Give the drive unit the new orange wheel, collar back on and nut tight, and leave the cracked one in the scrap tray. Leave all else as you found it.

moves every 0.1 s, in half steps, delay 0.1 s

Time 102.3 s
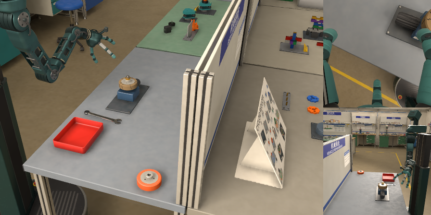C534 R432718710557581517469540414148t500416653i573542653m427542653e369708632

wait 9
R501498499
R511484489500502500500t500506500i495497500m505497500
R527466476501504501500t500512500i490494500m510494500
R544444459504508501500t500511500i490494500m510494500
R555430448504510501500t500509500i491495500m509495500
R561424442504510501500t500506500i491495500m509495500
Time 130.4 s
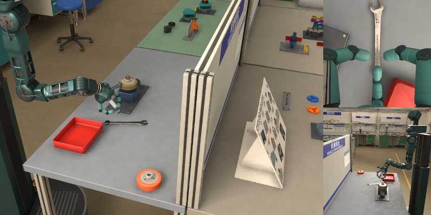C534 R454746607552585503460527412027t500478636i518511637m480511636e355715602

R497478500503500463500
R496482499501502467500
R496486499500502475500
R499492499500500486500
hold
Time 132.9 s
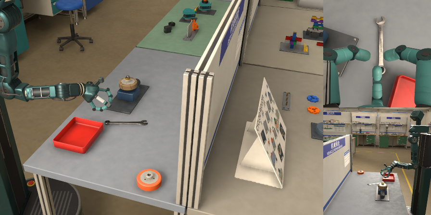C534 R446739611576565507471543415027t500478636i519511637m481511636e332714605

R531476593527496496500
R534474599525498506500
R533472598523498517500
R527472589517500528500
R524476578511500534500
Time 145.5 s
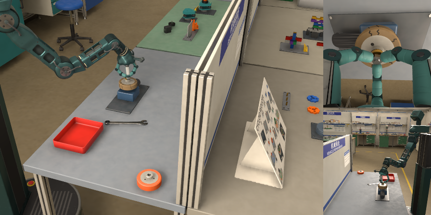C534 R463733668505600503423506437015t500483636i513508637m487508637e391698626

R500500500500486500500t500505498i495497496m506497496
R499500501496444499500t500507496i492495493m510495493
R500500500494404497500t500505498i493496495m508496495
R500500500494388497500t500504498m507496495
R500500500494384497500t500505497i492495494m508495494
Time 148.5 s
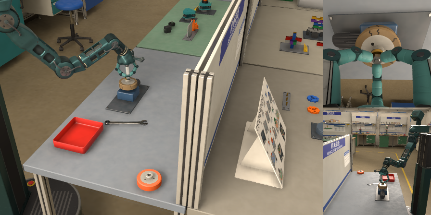C534 R463733668505600503423506437015t500482636i513508637m487507637e391698626

R500502500496434499500t500505498i494497496m505497495
R501502499493398499500t500507497i491495494m508495493
R501500499494386497500t500506497
R501500499494384497500
R501500501494384497500
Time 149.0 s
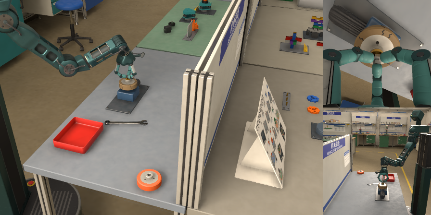C534 R463733668506600503484503401013t500485635i513508636m488507636e397694624

R501500501494386497500
R501500501494384497500
R501500501494388497500
R501500501494398497500
R501500501496410499500t500503498i493496495m506497496
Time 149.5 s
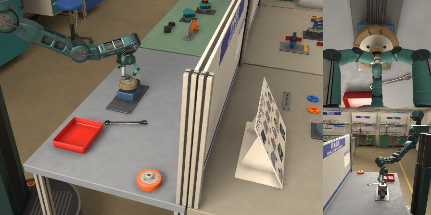C534 R463733668506600503576498435013t500485635i513508636m488507636e411677629

R499500501499442499500t500501499i497499498m503499498
R499498501499478499500t500499500i501500500m499500500
Ri501501500
R499500501499506499500t500498500i502501500m498501500
R500502500501538501500t500497500i502501500m498501499
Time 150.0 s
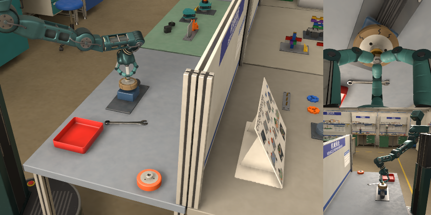C534 R463733668505600503593496464015t500484635i514508636m486508637e417665633

R500502500504574501500t500497500i503502500m497502499
R501502499506600503500
R500500497506610503500m497502500
R499500499506614503500t500499501i501501500
R497500500506614503500
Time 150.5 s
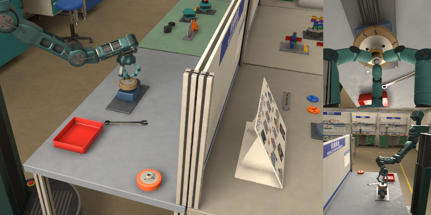C534 R463733668505600503543500410023t500481635i517510636m483510636e408682627

R499500501507614504500t500499501
R499500501508614503500t500500501
R499500501506614503500t500505500i496498500m504498500
R499500499506614503500t500505500
R500498500504584501500t500505500i496498500
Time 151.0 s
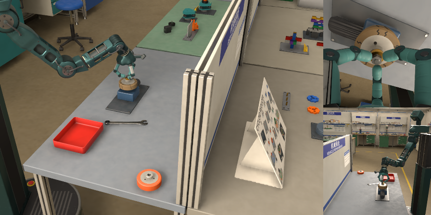C534 R463733668505600503444505417020t500482636i516509636m483510636e394696624

R499500501503542500500t500499500i496497500m504498500
Ri496498500m504498501
Ri500500499
Rt500502499i498499498m501499499
Rt500505498i495497496m504498496
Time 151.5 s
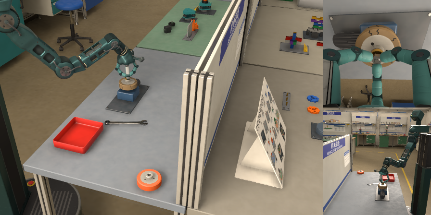C534 R463733668506600504423507437015t500482636i513508637m487507637e391698626

Rt500507496i491495494m507496493
Rt500504498i494496496m505497496
R500502500500488500500
R500502500497448500500
R500502500494408497500
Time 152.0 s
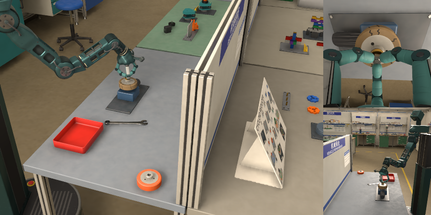C534 R463733668506600503428506431013t500485636i513507636m487507636e391698626

R500502500494388497500i493496495
R500502500494386497500t500504498i492496495m506497496
R500502500494384497500t500505497i491495494m507496495
R500502500494384497500
R500502500494384497500
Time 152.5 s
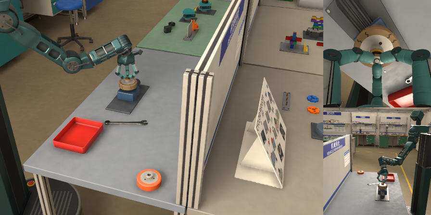C534 R463733668506600503519502402012t500485635i513507636m488507636e402690625

R500502500494386497500
R500502500494392497500
R500502500494402497500t500504498i492496494m506497496
R499500501496434499500t500502499i496498498m503499498
Rt500499500i500500501m499500500
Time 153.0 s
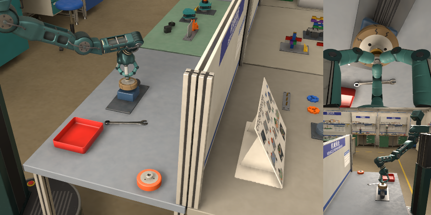C534 R463733668506600503591496458012t500485635i513507636m487507636e415669632

Ri501501500
Rt500498500i502501500m498501500
R500502500503530500500t500497500i502501500m498501500
R500502500504568501500t500496500i503502500m497502500
R500502497506596503500t500498500
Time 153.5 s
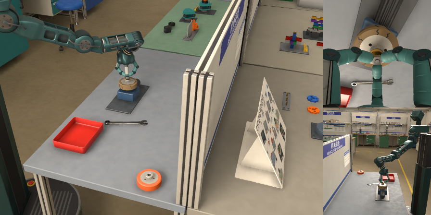C534 R463733668505600503587497450017t500483635i515508636m485509636e416667633

R501498499506608503500t500499501m498501500
R499500499506612503500t500499501i502501500
R497500500507614504500m499501500
R497500500507616504500
R499500501506614503500t500499500
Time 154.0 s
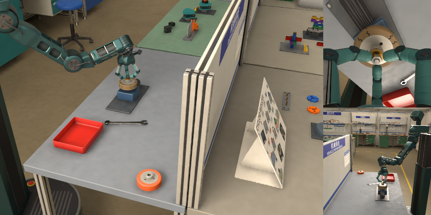C534 R463733668505600503507503400023t500480636i518510636m483510636e403688625

R499500501506614503500t500505500i496498500m504498500
R499500501506614503500
R499500501507594501500i496498500
R500500500503550500500t500498500i496498500m504498500
Ri496498500m504498500
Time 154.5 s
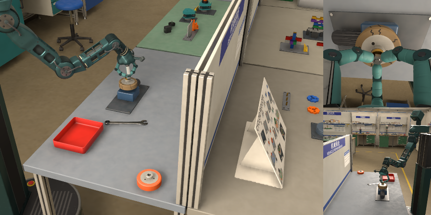C534 R463733668506600504424507435016t500484636i514508636m486508636e391697626

Rt500499500i499500500m500500501
R500500500499478499500t500503499i497498497m502499498
R500502500496434499500t500506497i494497495m506497495
R500502500494400497500t500507496i492495493m508495493
R500500500494386497500m507496495
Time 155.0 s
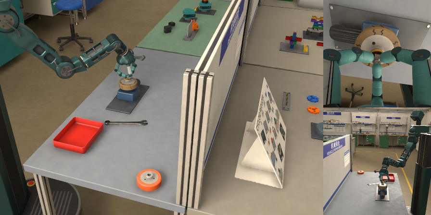C534 R463733668506600503445505417013t500484635i513507636m487507636e392697625

R500500500494384497500
R500500500494384497500t500505498
R500500500494384497500
R500500500494384497500
R500500500494388497500
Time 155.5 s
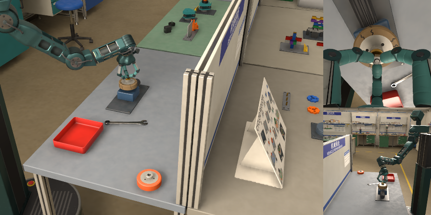C534 R463733668506600503545500411013t500485635i513507636m487507635e405686626

R500500500494396497500
R499500501494408497500t500503498i494497496m506497497
R499498501497444500500t500501500i498499499m502499499
Rt500499500i501500500m499500500
R497500500500500500500t500498500i501501500
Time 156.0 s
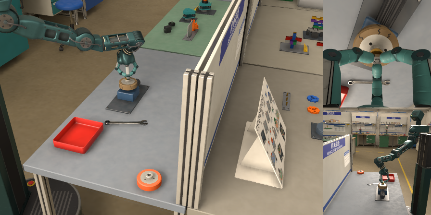C534 R463733668505600503593497464013t500485635i513507636m487507636e417665633

R497500500501510499500t500498500i502501500m498501500
R500502500503542500500t500497500i502501500m498501500
R503502500504576501500i503501500m497502500
R501502499506600503500t500498500
R499500499506610503500i502501500m498501500
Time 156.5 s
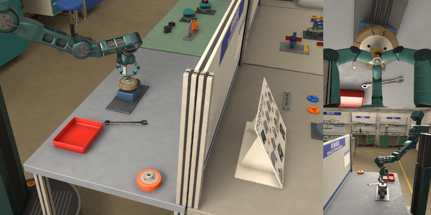C534 R463733668506600503574498433020t500481635i516509636m484509636e413674630

R497500500507614504500t500499501
R497500500507616504500t500499501m499501500
R499500499506614503500t500499501
R500500500506614503500t500501500i499500500m501500500
R499500501506614503500t500505500i496498500m504498500
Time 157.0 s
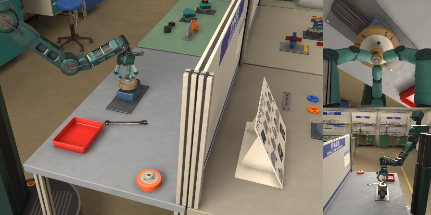C534 R463733668505600503480504402023t500480636i517510636m482510636e399692624

R499500501507614504500
R499498501506582503500t500504500i496498500m504498500
R499500501503538500500t500498500i496498500m504498500
R500500500i498499500m504498500
R500500500499498499500t500501499i498499499m501499499
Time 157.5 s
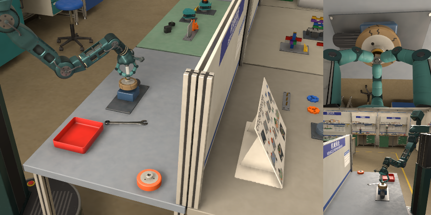C534 R463733668505600504423507437015t500483637i513508637m487508636e391698626

R500502500497466500500t500505497i495497496m504498496
R500502500496422499500t500508496i492495494m507496494
R501500499494392497500t500505498i493496495m506497496
R500500500494384497500
R500500500494384497500t500504498i493496495
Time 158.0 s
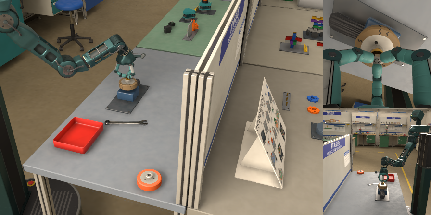C534 R463733668505600503469504405013t500485635i513507636m488507636e395695624

R500500500494384497500t500505497i492495494m507496495
R500500500494384497500
R500500500494386497500
R500500500496390496500
R501500501496398496500
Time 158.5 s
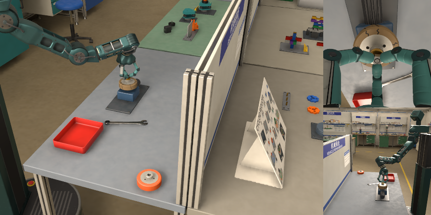C534 R463733668505600503567499425013t500485635i513507636m488507636e409680628

R499500501496418499500t500503498i495497496m505498497
R499500501497456500500t500501500i499499500m501500500
Rt500499500i501500500m499500500
Rt500498500i501501500m499501500
Rt500497500i502501500m498501500
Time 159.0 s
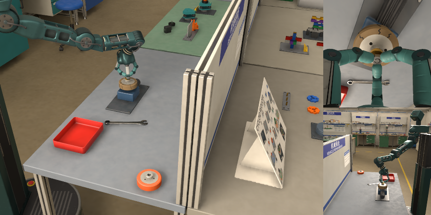C534 R463733668505600503593497464015t500484635i514508637m487508636e417665633

Rt500497500i502501500m498501500
R500500500i503502499m497502499
Rm498501500
Rt500499500i502501500m498501500
R500500500500516500500t500498501
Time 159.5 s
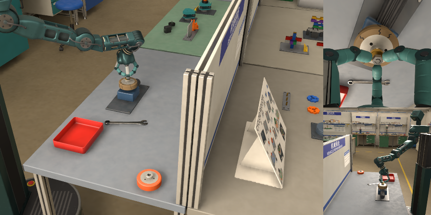C534 R463733668505600503593496464021t500481635i517510636m484509636e417665633

R501500499503556500500
R501500499504590501500m499501501
R499500499507606504500
R499500499507612504500
R499502499507614504500
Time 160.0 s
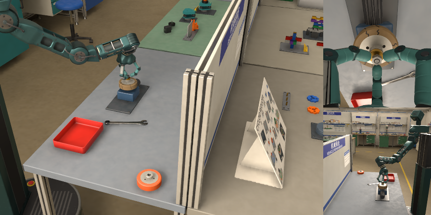C534 R463733668505600503552500415024t500479636i518510636m482510636e410680628

R497500500506614503500
R499500501506614503500
R499500501506614503500t500503500i497498500m503498500
R499500501506614503500t500505500i496498500m504497500
R499500501507604501500i496498500m505497500
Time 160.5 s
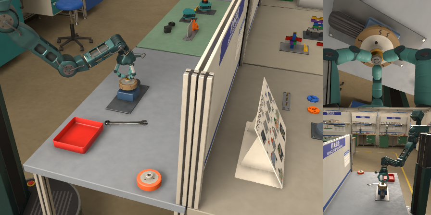C534 R463733668505600503453505412022t500481636i517510636m483510637e396695624

R500498500506564500500t500504500i496497500m505497500
R500500500t500498500i496498500m505497500
Rt500499500i499499499m501499499
R500502500497490500500t500502498i497498497m504497496
R500502500496450499500t500506497i493496495m507496494
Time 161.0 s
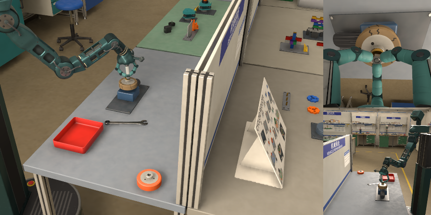C534 R463732668506600504423507436015t500483636i513508637m487507637e391698626

R500500500493408499500t500506496i492495494m509495493
R500500500494388497500t500504498i493496495m507496495
R500500500494384497500t500504498i492496495m508496495
R500500500494384497500i492495494m508495494
R500500500494384497500
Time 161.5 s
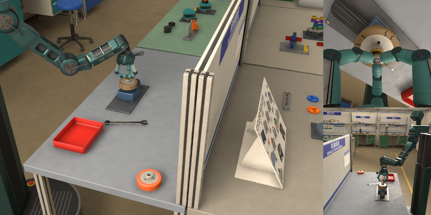C534 R463733668506600502498503400013t500485635i513507636m488507636e399692624

R501500501494384497500
R501500501494386497500
R500500500494392497500
R499500501494402497500i493496495m507496495
R499500501497434500500t500502499i497498498m503498498
